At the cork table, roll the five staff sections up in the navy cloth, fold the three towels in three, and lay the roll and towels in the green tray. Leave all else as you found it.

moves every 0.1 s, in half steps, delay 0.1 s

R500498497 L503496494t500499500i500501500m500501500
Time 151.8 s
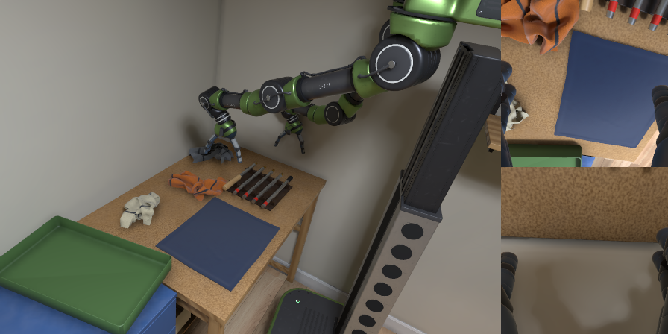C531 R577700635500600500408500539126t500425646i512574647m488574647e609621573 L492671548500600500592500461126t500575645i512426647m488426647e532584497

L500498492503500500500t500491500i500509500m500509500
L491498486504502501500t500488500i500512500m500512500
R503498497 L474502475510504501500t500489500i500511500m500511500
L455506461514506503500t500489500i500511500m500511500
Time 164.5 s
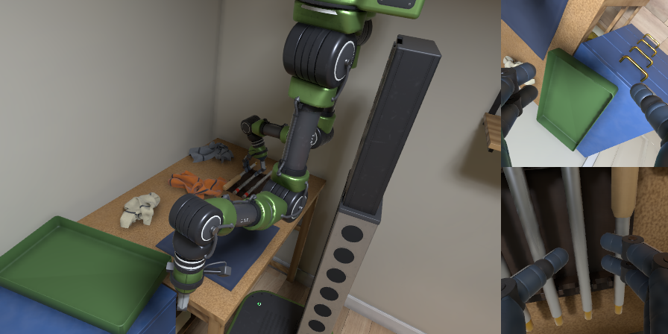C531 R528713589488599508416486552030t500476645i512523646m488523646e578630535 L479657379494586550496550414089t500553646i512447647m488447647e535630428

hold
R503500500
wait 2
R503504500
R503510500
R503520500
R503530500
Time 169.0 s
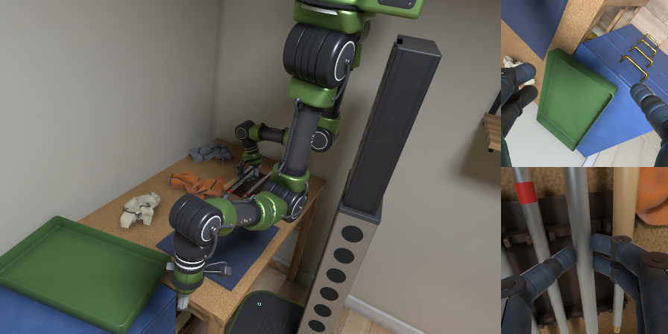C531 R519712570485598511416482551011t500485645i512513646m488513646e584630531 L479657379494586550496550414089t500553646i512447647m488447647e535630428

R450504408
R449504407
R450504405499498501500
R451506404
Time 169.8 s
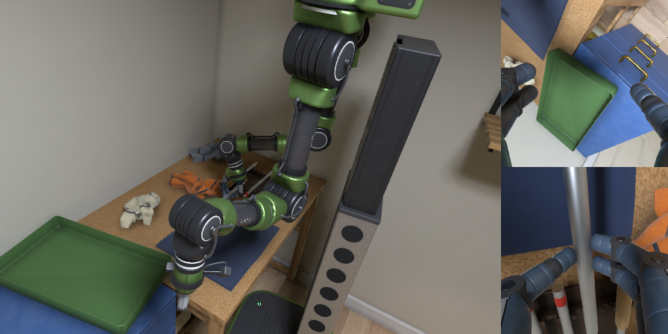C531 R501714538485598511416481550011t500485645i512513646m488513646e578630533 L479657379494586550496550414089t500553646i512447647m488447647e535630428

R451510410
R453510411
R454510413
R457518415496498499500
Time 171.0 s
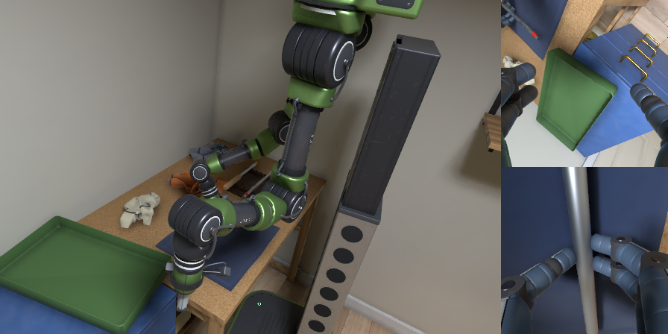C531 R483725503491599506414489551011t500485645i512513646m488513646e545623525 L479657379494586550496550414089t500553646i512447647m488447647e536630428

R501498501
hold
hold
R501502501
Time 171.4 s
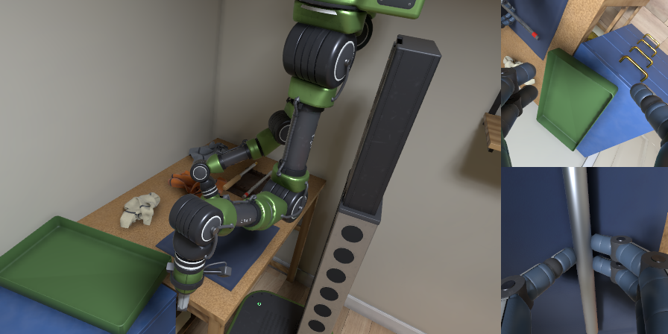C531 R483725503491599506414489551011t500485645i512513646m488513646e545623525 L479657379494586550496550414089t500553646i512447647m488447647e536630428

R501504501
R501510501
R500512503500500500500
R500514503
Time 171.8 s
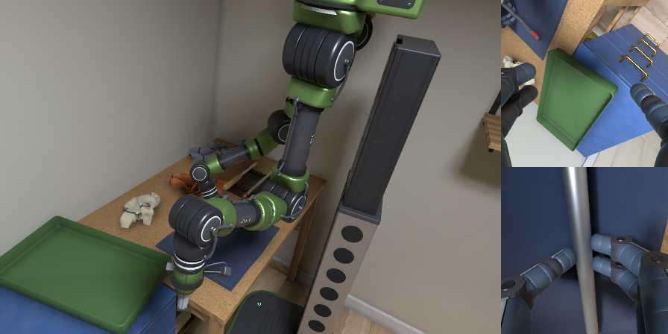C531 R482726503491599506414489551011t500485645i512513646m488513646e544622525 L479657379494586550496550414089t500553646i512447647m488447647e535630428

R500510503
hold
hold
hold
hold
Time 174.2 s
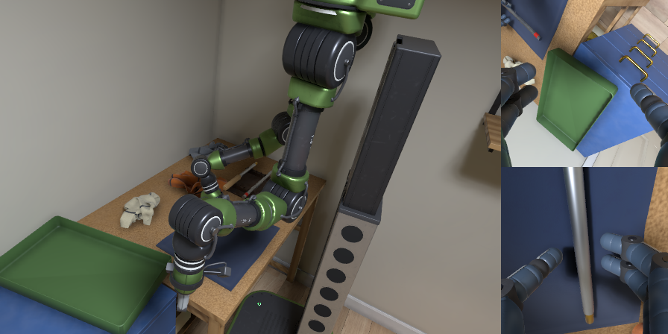C531 R483721506491599506414489551035t500471647i512523647m488523647e550625527 L479657379494586551496550414089t500553646i512447647m488447647e535630428

R536470586504502507500
R542476600506502508500
R544478609506500508500
R549484616506500508500
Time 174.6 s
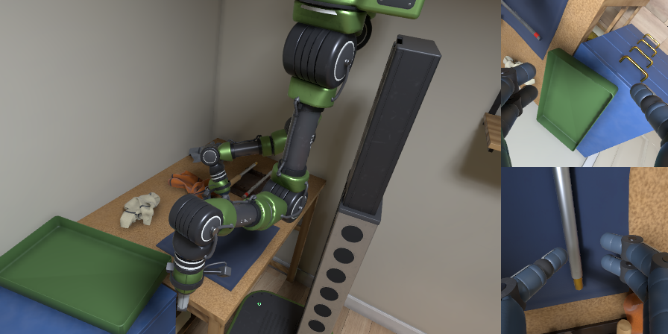C531 R490715522486599508416483551031t500475646i512523647m488523647e566629532 L479657379494586551496550414089t500553646i512447647m488447647e535630428

R547486620507500507500
R549490619506502506500
R547492617506502506500
R544496614
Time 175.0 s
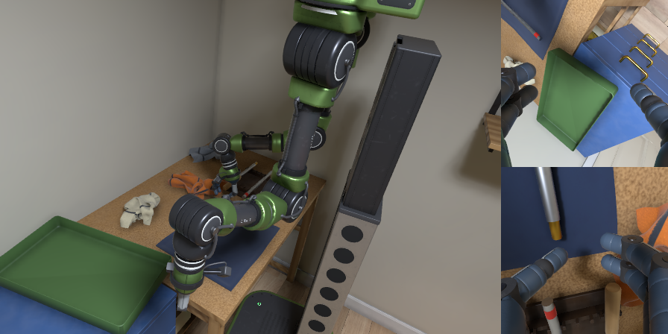C531 R496713540482598511416479551031t500475646i512523647m488523647e574630533 L479657379494586551496550414089t500553646i512447647m488447647e535630428

R544498612
R543500613501500499500
R546500616499500496500
R546502619
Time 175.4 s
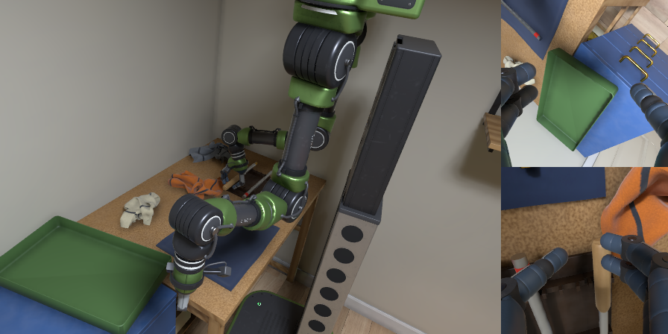C531 R504712559480597511417477551031t500475646i512523647m488523647e578630534 L479657379494586551496550414089t500553646i512447647m488447647e535630428

R546502619499502493500
R542504614
R539502606499500493500
R536504592499500493500
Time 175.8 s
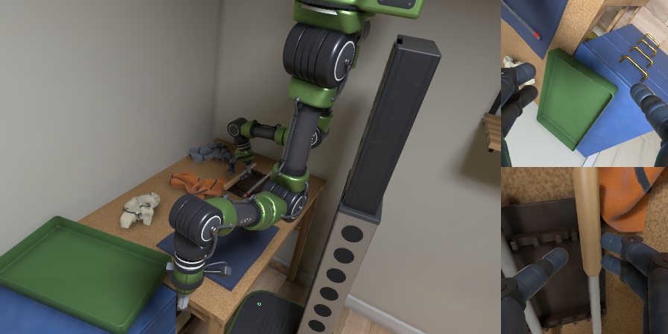C531 R511712579483598510417481552031t500475646i512523647m488523647e575630537 L479657379494586550496550414089t500553646i512447647m488447647e535630428

R530508578499500493500
R523528559
R519546541499500496500
R511550525
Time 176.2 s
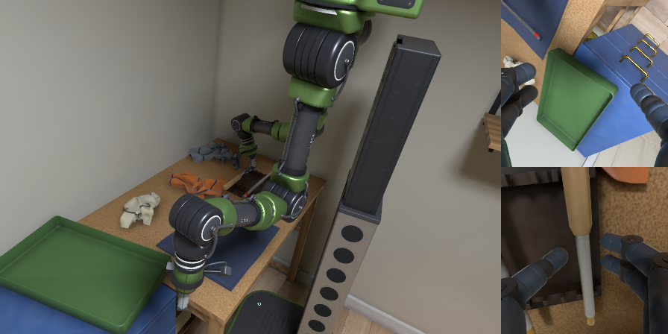C531 R517714594487599508416484552031t500475646i512523647m488523647e570629543 L479657379494586550496550414089t500553646i512447647m488447647e535630428

R507540513500500497500
R504524504
hold
hold
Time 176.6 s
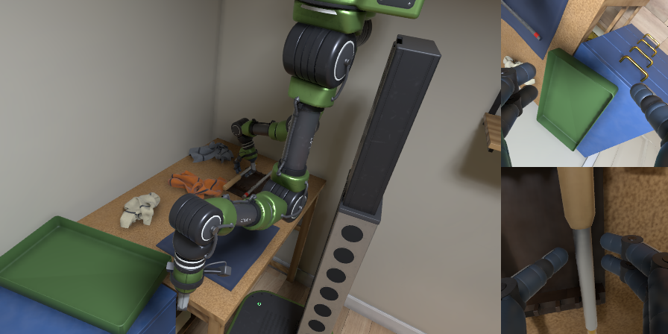C531 R518722597488599508416486552031t500475646i512523647m488523647e566628547 L479657379494586550496550414089t500553646i512447647m488447647e535630428

R503498500
hold
hold
Rt500506500i500494500m500494500
hold
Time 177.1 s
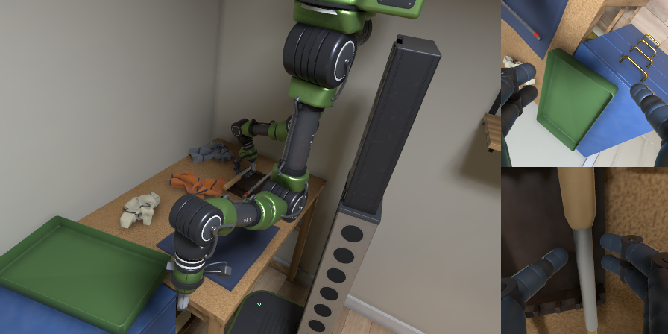C531 R518722597488599508416486552030t500476646i512523647m488523647e566628547 L479657379494586550496550414089t500553646i512447647m488447647e535630428

Rt500506500i500494500m500494500
Rt500506500i500494500m500494500
Rt500506500i500494500m500494500
Rt500506500i500494500m500494500
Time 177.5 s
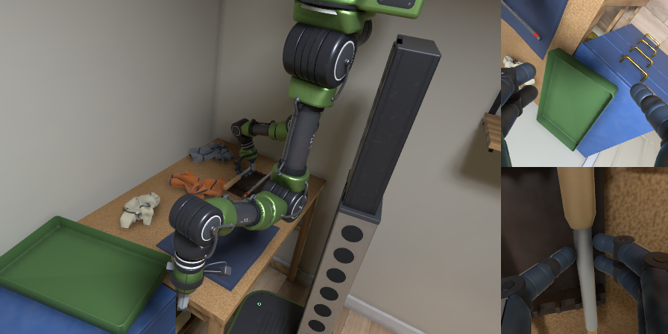C531 R518722597488599508416486552015t500483646i512516647m488516647e566628547 L479657379494586550496550414089t500553646i512447647m488447647e535630428

Rt500503499i500497499m500497499
Rt500507497i500494497m500494497
Rt500512494i500490495m500490495
Rt500514493i500489495m500489495
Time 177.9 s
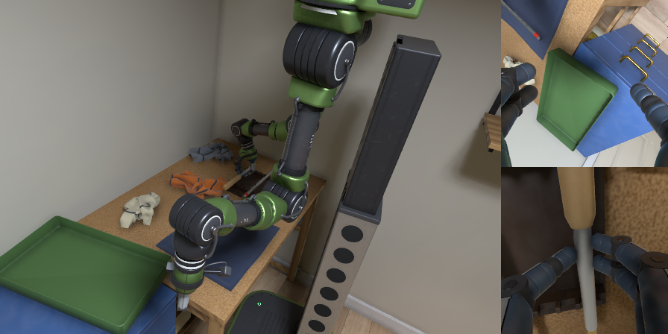C531 R518722597488599508416486552012t500485646i512514647m488514647e566628547 L479657379494586550496550414089t500553646i512447647m488447647e535630428

Rt500513494i500489496
hold
Rm500489496
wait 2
R500488500
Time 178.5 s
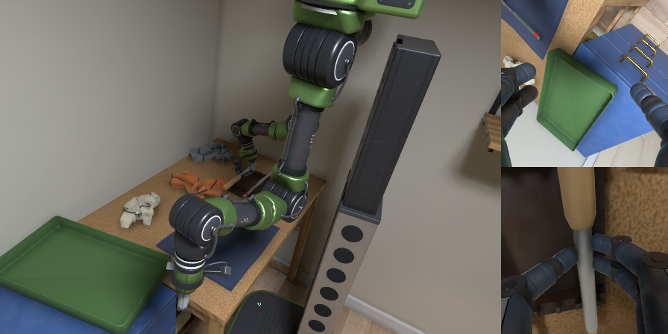C531 R518722597488599508416486552011t500486645i512514647m488514647e566628547 L479657379494586550496550414089t500553646i512447647m488447647e535630428

R501476499
R501460499
R500452492500500503500
R491452466503500506500
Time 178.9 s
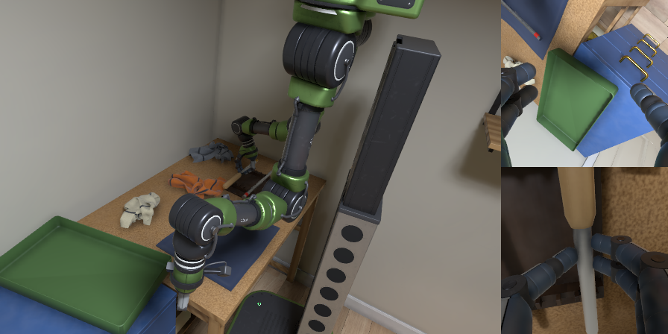C531 R518718597488599508416486552011t500486645i512514647m488514647e567628546 L479657379494586550496550414089t500553646i512447647m488447647e535630428

R483464432504500510500
R478478408506500511500
R477488398506500511500
R477496398506498508500
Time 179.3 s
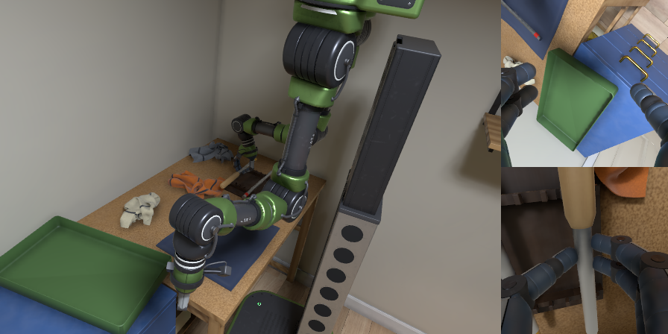C531 R515712586483598511417480551011t500486645i512514647m488514647e573630539 L479657379494586550496550414089t500553646i512447647m488447647e535630428

R477500398504498507500
R478502400501498507500
R478502400501500507500
R480504398501500507500
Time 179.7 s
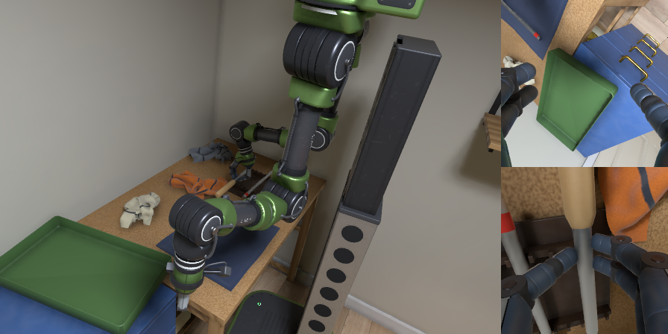C531 R510712568480597514417476550011t500486645i512514647m488514647e581630533 L479657379494586550496550414089t500553646i512447647m488447647e535630428

R480504398501500507500
R483504398501498507500
R480504398501498507500
R480506398501498507500
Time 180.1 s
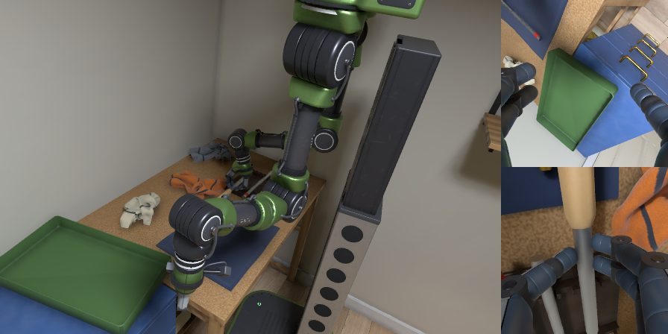C531 R507713551476596516418472549011t500486645i512514647m488514647e585630531 L479657379494586550496550414089t500553646i512447647m488447647e535630428

R480508398501500507500
R478510400501500507500
R477510401501500507500
R474510404501498507500
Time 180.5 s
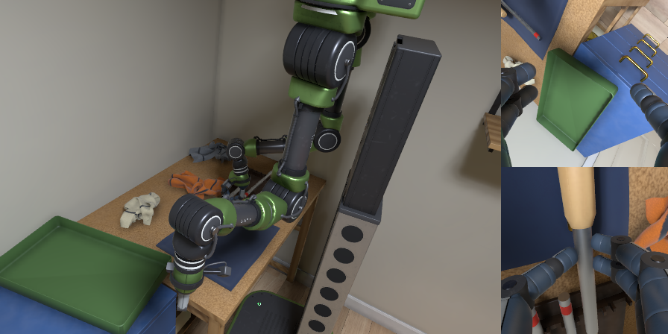C531 R502714533473595518419467549011t500486645i512514647m488514647e586630532 L479657379494586550496550414089t500553646i512447647m488447647e535630428

R473510405501498507500
R470510408501498507500
R468514410501500507500
R461520408501500507500
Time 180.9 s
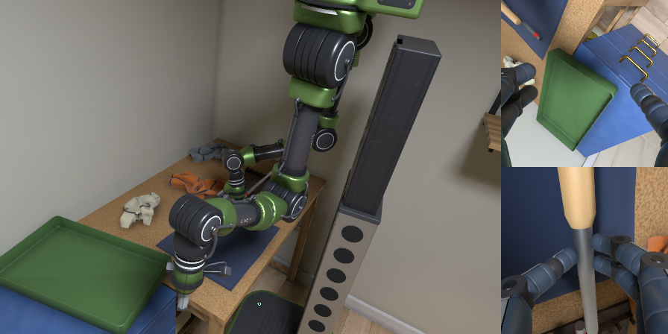C531 R497716515469593520420463547011t500486645i512514647m488514647e579630532 L479657379494586550496550414089t500553646i512447647m488447647e535630428

R459528408503500508500
R463538427t500512495i500488495
R473542451501498507500
R484540476
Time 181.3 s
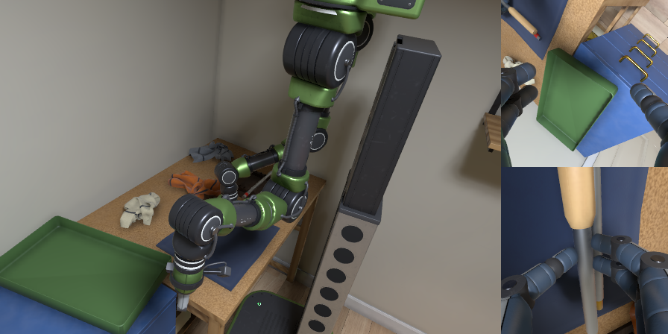C531 R490722503465591522421459546011t500486645i512514647m488514647e571630529 L479657379494586550496550414089t500553646i512447647m488447647e535630428

R494532492
R500518500499500501500
R503508503
hold
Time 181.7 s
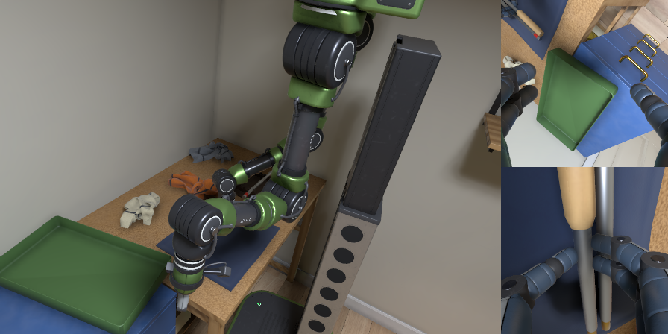C531 R489727501464591522422458546011t500486645i512514647m488514647e566629526 L479657379494586550496550414089t500553646i512447647m488447647e535630428

hold
Ri500489496
R501498501t500508497i500493497m500493497
Rt500500499i500500499m500500499
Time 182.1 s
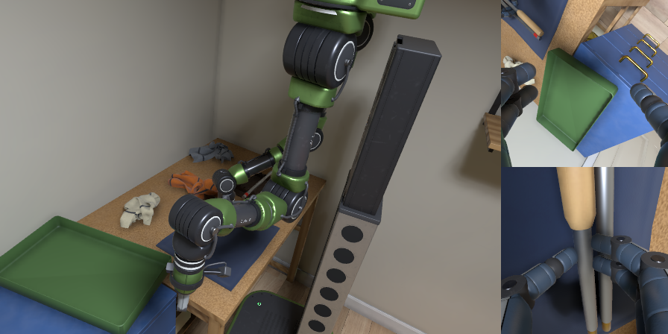C531 R489727501464591522422458546011t500486645i512514647m488514647e566629526 L479657379494586551496550414089t500553646i512447647m488447647e535630428

Rt500495501i500505500m500505500
Rt500495501i500505500m500505500
Rt500495501i500505500m500505500
Rt500495501i500502500m500502500
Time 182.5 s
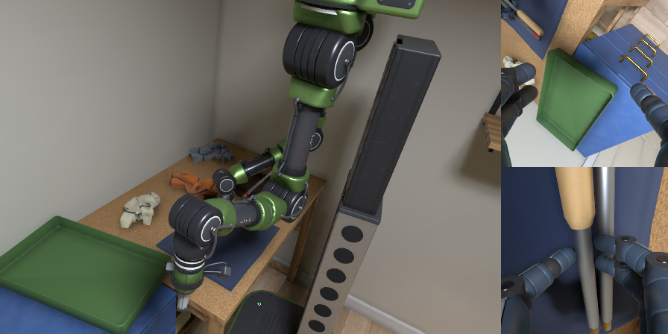C531 R488727501464591522422458546018t500483645i512518647m488518647e566629526 L479657379494586550496550414089t500553646i512447647m488447647e535630428

Rt500495501
Rt500495501
R503498500
R503496500t500495501
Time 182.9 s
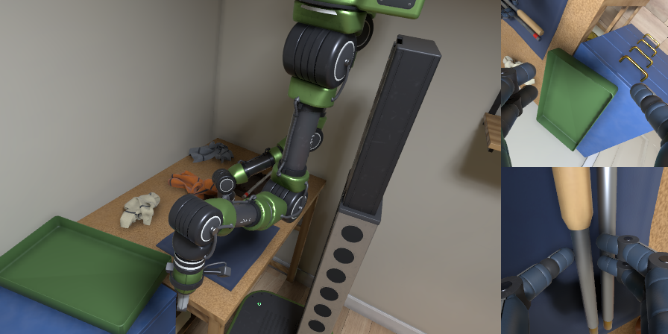C531 R488727501464591522422458546021t500481645i512520647m488520647e566629526 L479657379494586550496550414089t500553646i512447647m488447647e535630428

hold
R503496500
hold
hold
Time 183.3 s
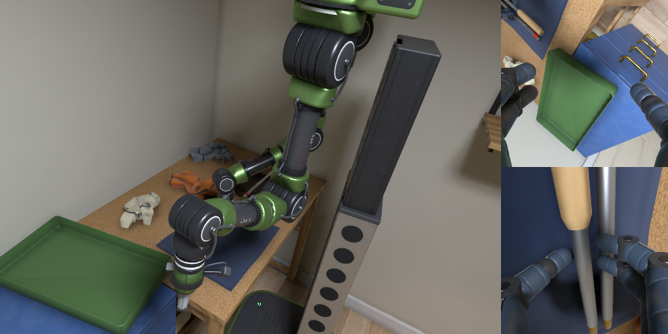C531 R488726501464591522422458546024t500479646i512520647m488520647e566629526 L479657379494586550496550414089t500553646i512447647m488447647e535630428

hold
R506490503t500495500i500503500m500503500
R509478506t500494500
R514466514
R520458523499500499500t500501500
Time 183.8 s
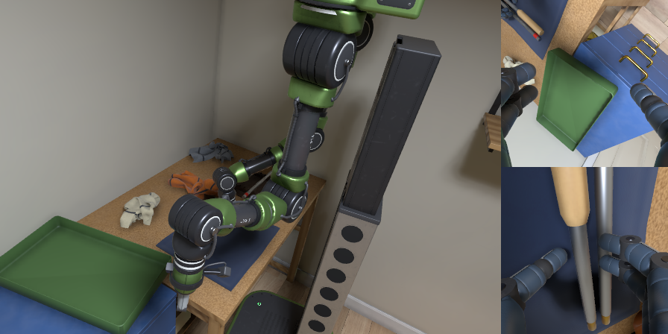C531 R489724501464591522422458546031t500474646i512522647m488522647e567629527 L479657379494586551496550414089t500553646i512447647m488447647e535630428

R527460538499500496500
R536464552497500494500t500503500
R543470568496502493500
R548474579496502493500
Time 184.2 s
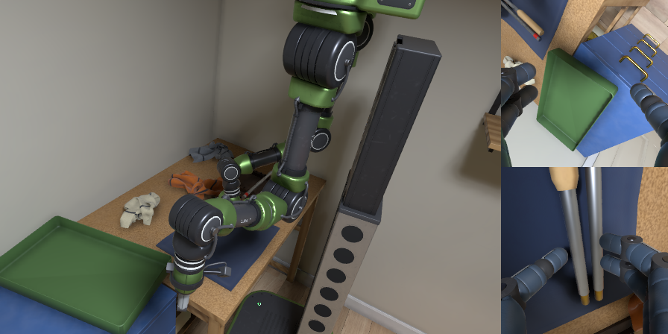C531 R493717508466592520421460547030t500476646i512522647m488522647e574630530 L479657379494586551496550414089t500553646i512447647m488447647e535630428

R553478589496502493500
R556482597496500493500
R557484602497500492500
R558488603497502492500
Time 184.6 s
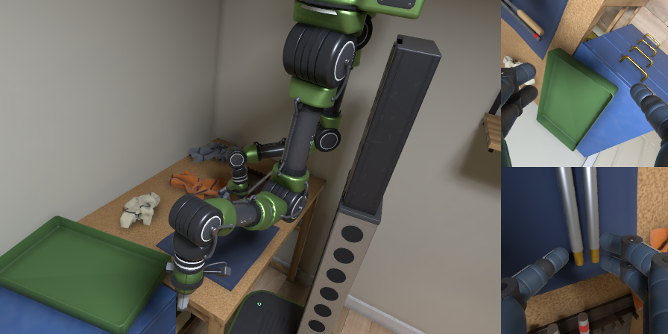C531 R504713525471594517419467548029t500476646i512522647m488522647e588630533 L479657379494586551496550414089t500553646i512447647m488447647e535630428

R560490602497502492500
R560494602499502493500
R560496599499500493500
R560498596497500492500
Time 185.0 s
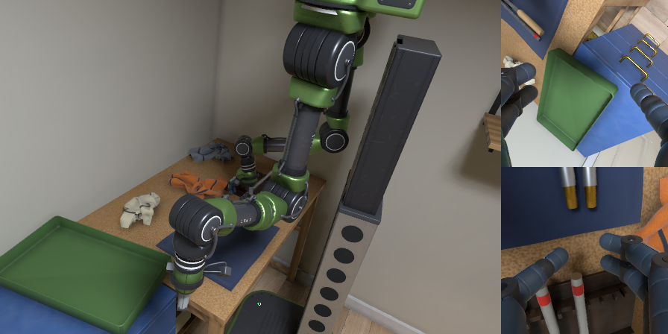C531 R513712540475596515418471550029t500476646i512522647m488522647e593629531 L479657379494586551496550414089t500553646i512447647m488447647e535630428

R563500596497502492500
R567500597497502492500
R570502600497502492500
R568504599497500492500
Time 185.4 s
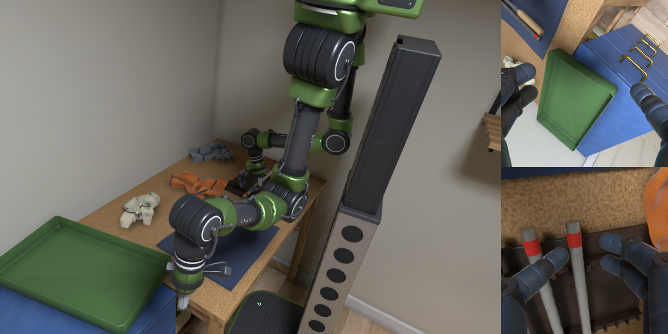C531 R525712559480597511417477551029t500476646i512522647m488522647e596629525 L479657379494586550496550414089t500553646i512447647m488447647e535630428

R566506596497500492500
R560506590497500492500
R551508579497502492500
R540512568499502490500
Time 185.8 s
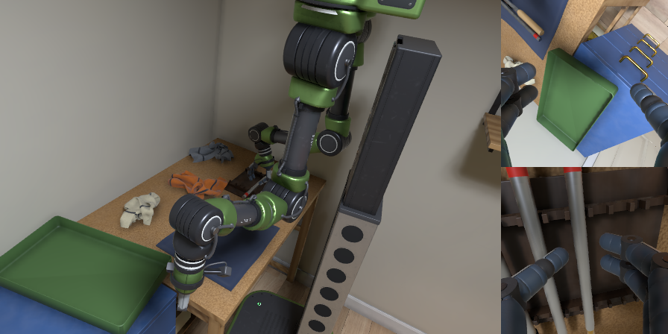C531 R534713573483598509416481552029t500476646i512522647m488522647e592629523 L479657379494586550496550414089t500553646i512447647m488447647e535630428

R527530552
R517546540500500494500
R511550523
R507540513500500497500
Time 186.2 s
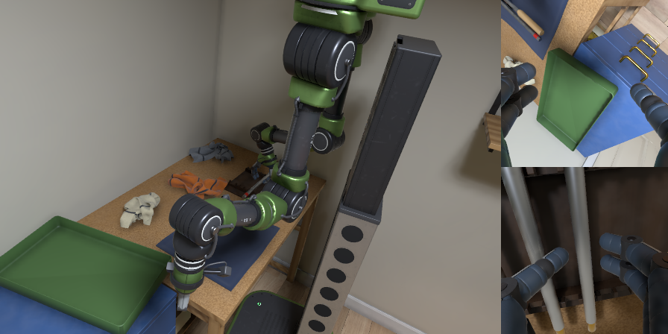C531 R539718581487599508416485552029t500476646i512522647m488522647e587630526 L479657379494586550496550414089t500553646i512447647m488447647e535630428

R504524507
hold
hold
hold
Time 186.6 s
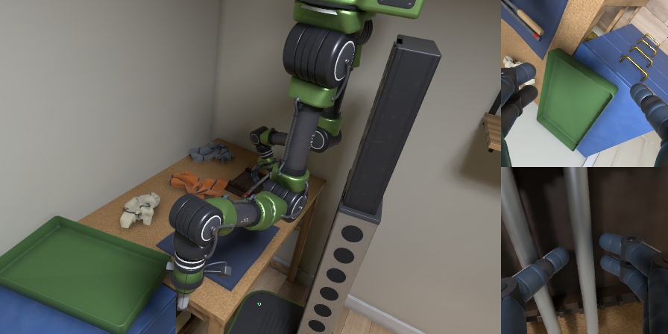C531 R539723582488599508416486552029t500476646i512522647m488522647e584630529 L479657379494586550496550414089t500553646i512447647m488447647e535630428

Rt500505500i500496500m500496500
Rt500506500i500495500m500495500
Rt500506500i500495500m500495500
Rt500506500i500495500m500495500
Rt500506500i500495500m500495500
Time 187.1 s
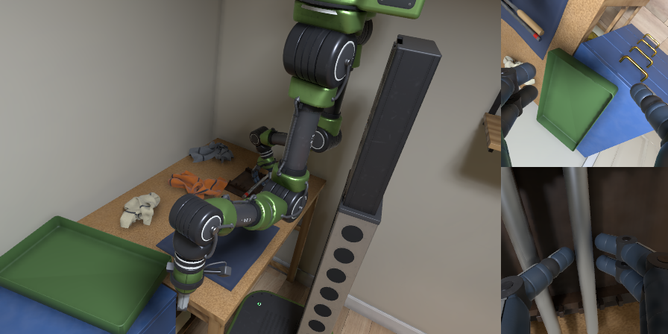C531 R539723582488599508416486552018t500482646i512518647m488518647e584630529 L479657379494586550496550414089t500553646i512447647m488447647e535630428

Rt500506500i500495500m500495500
Rt500502500i500499500m500499500
Rt500506497i500496498m500496498
Rt500511495i500492497m500492497
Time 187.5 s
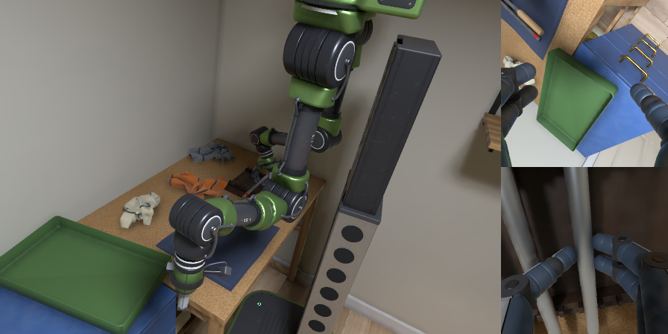C531 R539723582488599508416486552014t500485647i512516647m488516647e584630529 L479657379494586550496550414089t500553646i512447647m488447647e535630428

Rt500514494i500490496m500490496
Rt500513494m500490496
Ri500489496m500489496
hold
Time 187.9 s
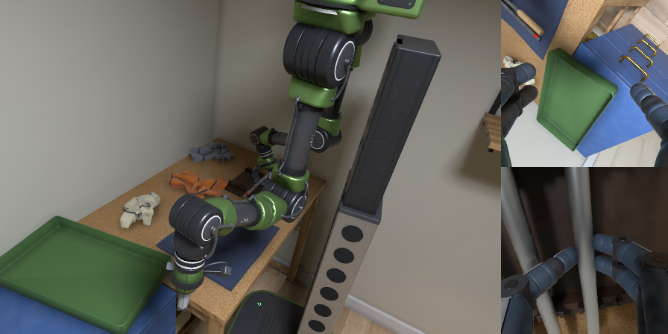C531 R539723582488599508416486552011t500487645i512515647m488515646e584630529 L479657379494586550496550414089t500553646i512447647m488447647e535630428

hold
R503488500
R501476499
R501460499
R497450492501500501500
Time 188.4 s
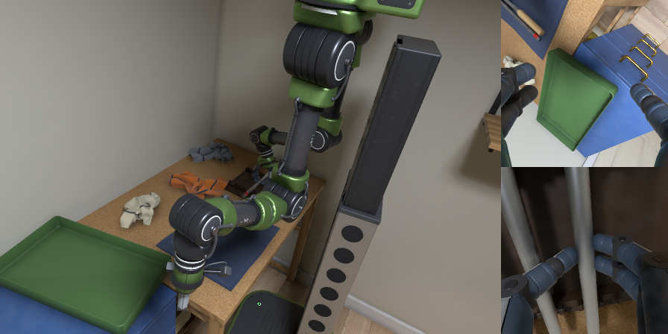C531 R539721582488599508416486552011t500487645i512515647m488515646e585630528 L479657379494586550496550414089t500553646i512447647m488447647e535630428

R483452463503498506500
R466462432506498511500
R456478411506498511500
R451490404506500511500
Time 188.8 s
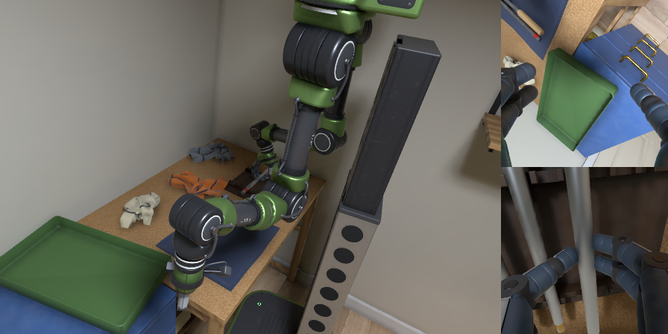C531 R535713575485598510416482551011t500487645i512515647m488515646e592629523 L479657379494586550496550414089t500553646i512447647m488447647e535630428

R451498404504500510500
R451502404503500508500
R451502404503498508500
R451504404501498507500
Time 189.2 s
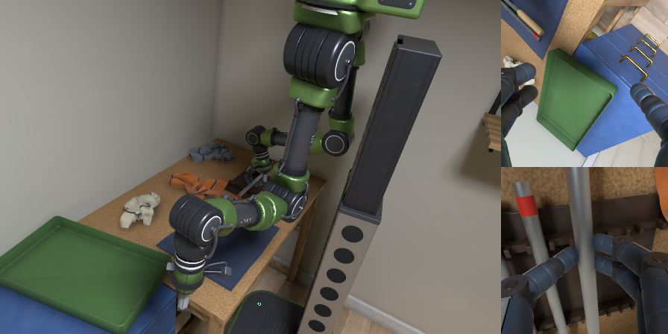C531 R528712561480597513417476551011t500487645i512515647m488515646e597629524 L479657379494586550496550414089t500553646i512447647m488447647e535630428

R450504403503500508500
R450506403501500507500
R450506403501500507500
R451506401501498507500
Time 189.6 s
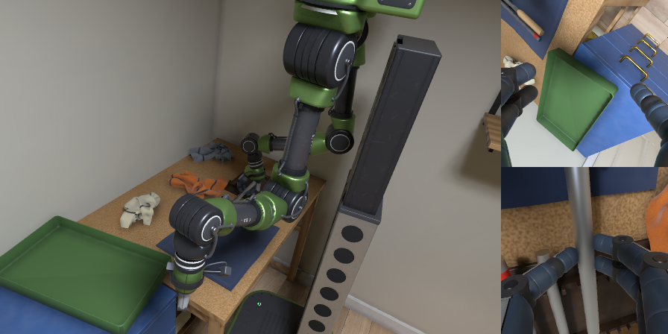C531 R519713545477596516418472550011t500487645i512515647m488515646e598629529 L479657379494586550496550414089t500553646i512447647m488447647e535630428

R453508403501498507500
R451508404503498508500
R453510405501500507500
R451510407501500507500
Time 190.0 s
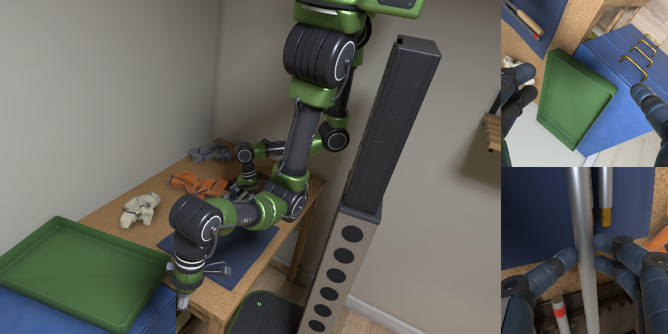C531 R511714528473595518418468548011t500487645i512515647m488515646e593630533 L479657379494586550496550414089t500553646i512447647m488447647e535630428

R453512408501500507500
R453512408501498507500
R451520404503498508500
R451528404503500508500
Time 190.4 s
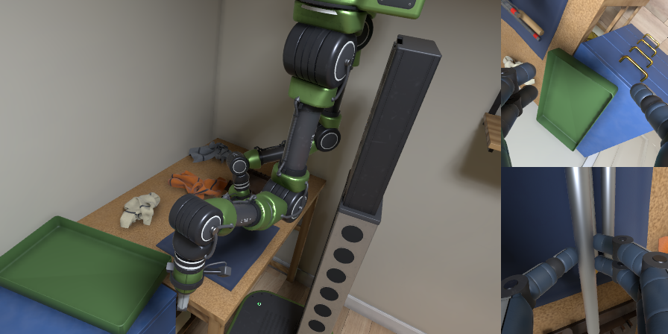C531 R502716512469593520420464547011t500487645i512515647m488515646e583630533 L479657379494586550496550414089t500553646i512447647m488447647e535630428

R460538424503500508500
R470542448501500507500
R483540475
R493532490
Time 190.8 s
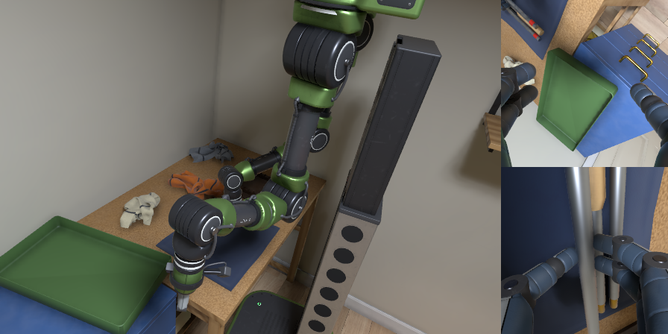C531 R494722498465591522422459546011t500487645i512515647m488515646e572630528 L479657379494586550496550414089t500553646i512447647m488447647e535630428

R500520500
hold
hold
hold
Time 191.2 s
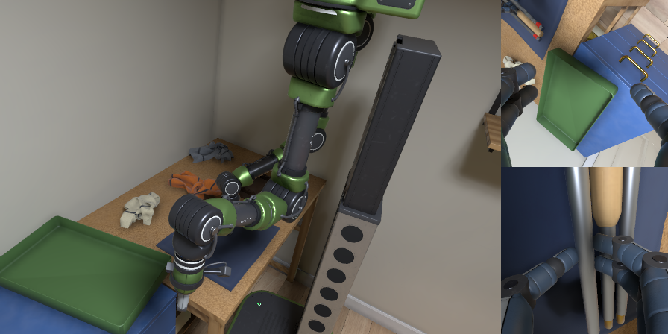C531 R493727497464591522422458546011t500487645i512515646m488515646e568629526 L479657379494586550496550414089t500553646i512447647m488447647e535630428

hold
hold
Rt500509496i500493497m500493497
R501498501t500501499i500499499m500499499
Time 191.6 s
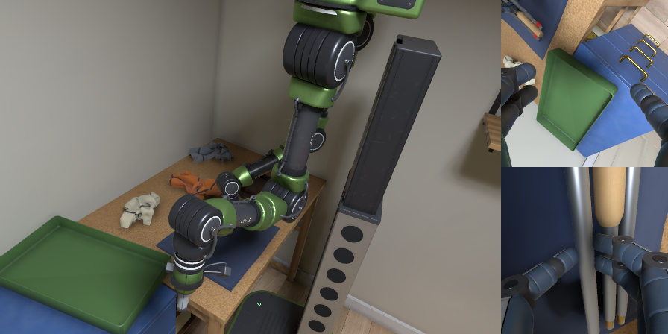C531 R493727497464591522422458546011t500486645i512515646m488515646e568629526 L479657379494586551496550414089t500553646i512447647m488447647e535630428

Rt500495500i500503500m500503500
Rt500494500i500504500m500504500
R503498500t500494500i500504500
Rt500495501i500502500
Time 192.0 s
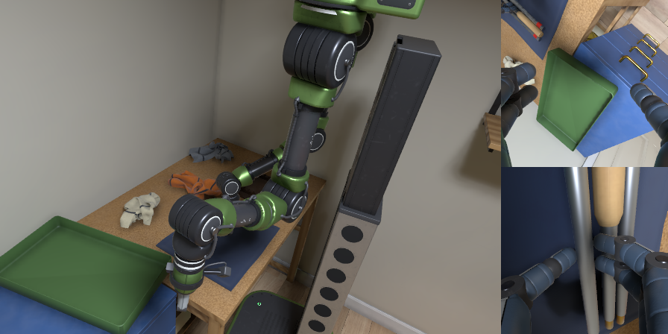C531 R493727497464591522422458546018t500482645i512518646m488518646e568629526 L479657379494586550496550414089t500553646i512447647m488447647e535630428

R503496500t500495501
hold
R503496500t500496501
R504496501
